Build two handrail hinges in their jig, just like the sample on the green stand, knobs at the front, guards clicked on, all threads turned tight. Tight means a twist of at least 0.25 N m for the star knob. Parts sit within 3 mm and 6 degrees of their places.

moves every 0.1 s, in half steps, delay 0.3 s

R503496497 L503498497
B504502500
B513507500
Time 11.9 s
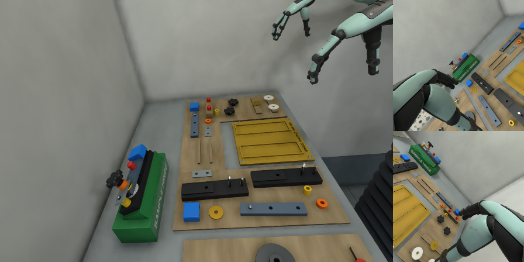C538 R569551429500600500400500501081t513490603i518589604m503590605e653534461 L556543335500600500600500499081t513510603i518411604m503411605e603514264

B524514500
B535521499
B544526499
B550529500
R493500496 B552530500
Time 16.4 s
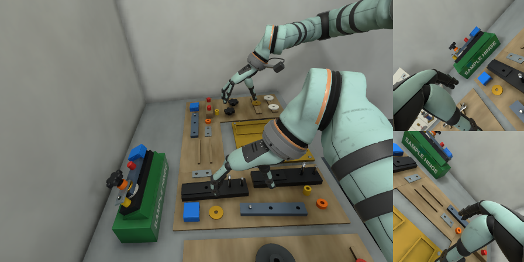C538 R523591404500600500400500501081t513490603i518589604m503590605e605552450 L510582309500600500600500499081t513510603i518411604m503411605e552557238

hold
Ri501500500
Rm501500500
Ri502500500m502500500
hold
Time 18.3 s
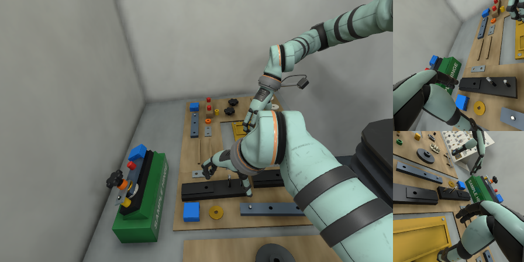C538 R535602374500600501427501431065t513501605i520578606m505578605e600561445 L503598324501600499572498431081t513510603i518411604m503410605e553561243

R528530431500448500500m500503500 L485540536503550503500
R518524461500472500500 L497528520501530501500
R510512482500488500500 L501514507
hold
hold
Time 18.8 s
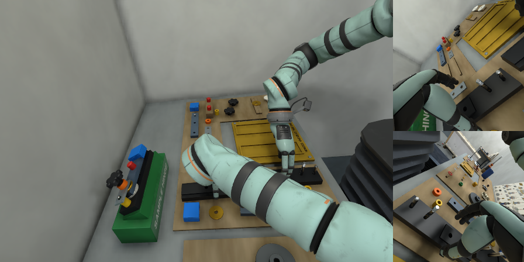C538 R545613347500600501490501400058t513505605i520575606m505575606e585571431 L495613339501600500509500400081t513510603i518411604m503410605e550559269

L503496497500502500500
hold
hold
hold
hold
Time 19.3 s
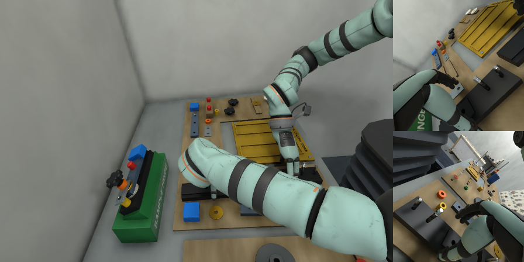C538 R546615345500600500496500400063t513502605i520576606m505577605e584572429 L495615340501600500502500400081t513510603i518411604m503410605e550558274

R503496497 L504496496
R504496496 L506494494
R503496497
hold
hold
hold
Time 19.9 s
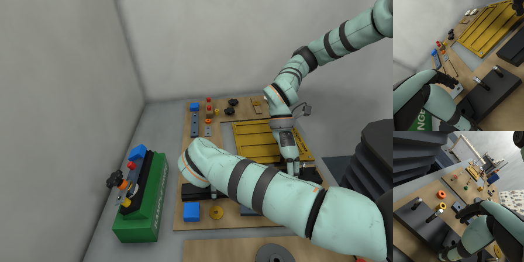C538 R546615345500600500496500400063t513502605i520576606m505577605e584572429 L495615340501600500502500400081t513510603i518411604m503410605e550558273

hold
Li501500500
Lm501500500
Li502500500m502500500
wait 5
R501506499500496500500
R501514501497492500500
R501520501
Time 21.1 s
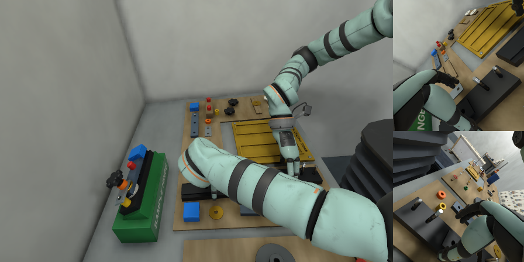C538 R546615345500600500496500400063t513502605i520576606m505577605e584572429 L495615340501600500502500400081t513510603i520411604m505411605e550558273

R501524499e510516490
R501520499e509516489
R503512500
R503504497
hold
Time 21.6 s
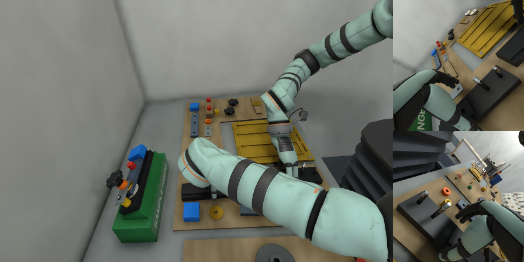C538 R546620345500600499499499400063t513502605i520576606m505577605e586574428 L495615340501600500502500400081t513510603i520411604m505411605e550558273

R501498499
hold
Rt500501500i500499500m500497500 Lt500498501i500505501m500503500
Rt500503500i500496500m500495500 Lt500492501i500508501m500508500
Rm500495500 Lt500488501m500512500
Rt500503500i500496500m500495500 Li500505500m500505500
Rt500503500i500496500m500495500 Lt500495500i500505500m500505500
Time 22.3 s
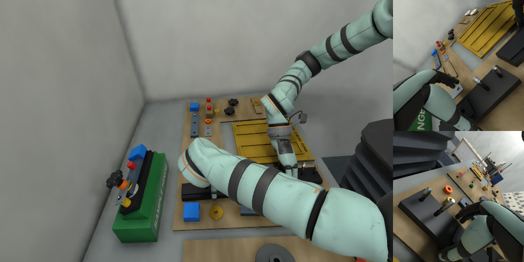C538 R546622345500600499499499400062t513502605i520576606m505576605e587576427 L495615340501600500502500400081t513510603i520412605m505411605e550558273

Ri500496500m500495500 Lt500502499m500503500
Rt500503500i500496500m500495500 Lt500503498
Rt500503500i500496500m500495500 Lt500499500i500501500
Ri500495500m501500500 Lt500486500i500507500m500507499
Rt500498500i500495500m500501500 Lt500497500i500501500m500501500
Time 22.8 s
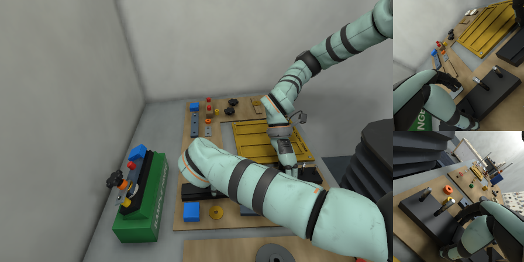C538 R546622345500600499499499400051t513506605i520570606m505568605e587576427 L495615340501600500502500400064t513499605i520423605m505422605e550558273

Rt500504499i500498499m500497499 Lt500501500i500498500m500499500
Rt501519498i499492499m499490498
Rt502533493i499486497m499484495 Li500498500m500498500
Rt503536492i499483497m499483495
R501494499t503536490i499481496m500481494
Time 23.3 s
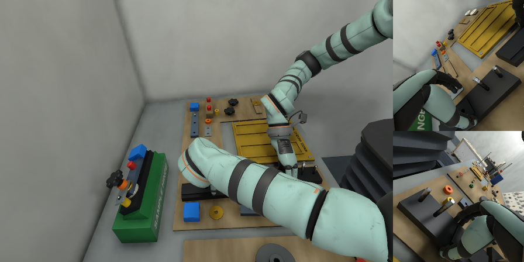C538 R546622345500600499499499400048t513505605i520566606m505567605e587576427 L495615340501600500502500400057t513495605i520425605m505425605e550558273

R501484499 L503504497501498501500
R503472500t502536490 L501514499500498503500
R501456510 L501520499
R501446527 L503522497
R500462558 L503518497
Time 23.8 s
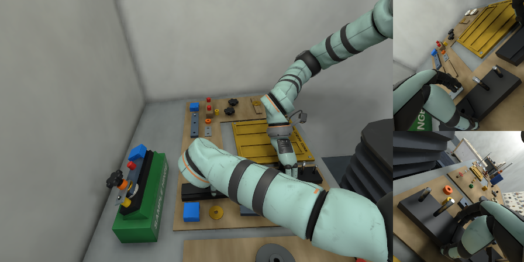C538 R546621345500600499499499400044t513509605i521565605m506565605e586575427 L495616340500600500503500400062t513498605i520423605m505423605e550559273

R497484589 L504510499
R498496616e554460556 L504502499
R498498630503500500500
R497498636 L503496497
R497496636t504536490
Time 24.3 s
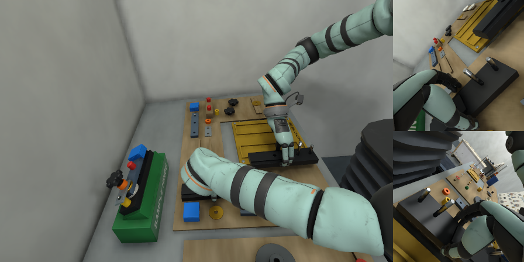C538 R545612358500600499499499400044t512509605i521565605m506565605e590566437 L495621340500600500503500400062t513498605i520423605m505423605e551560276

R496498626
R497504606
R499520571
R501534535
R501524513
